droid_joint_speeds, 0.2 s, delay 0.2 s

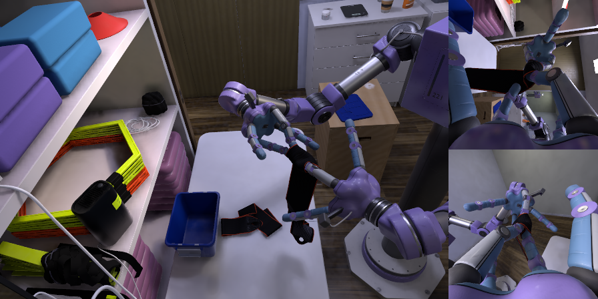R joints 53 15 72 141 -123 138, 687 -133 552, 0 99 -14, 49 -12 -86, 0, tips 0 -11 182, 116 0 177, 0 7 182, -116 0 177. L joints 48 -7 79 115 -114 -158, 674 -61 527, 0 -99 -14, 61 -11 78, 24, tips 0 22 179, 146 0 157, 0 -22 179, -146 0 158. Camera 1078 303 1140, -30 -66 -69, -83 54 -15

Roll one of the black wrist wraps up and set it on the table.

[0.00, 0.00, 0.00, 0.00, 0.00, 0.00, 1.00, 0.000, 0.000, 0.000, 0.000, 0.000, 0.000, 0.000, 0.000, 0.000, 0.000, 0.000, 0.000, 0.00, 0.00, 0.00, 0.00, 0.00, 0.00, 0.88, 0.000, 0.000, 0.000, 0.000, 0.000, 0.000, 0.000, 0.000, 0.000, 0.000, 0.000, 0.000]
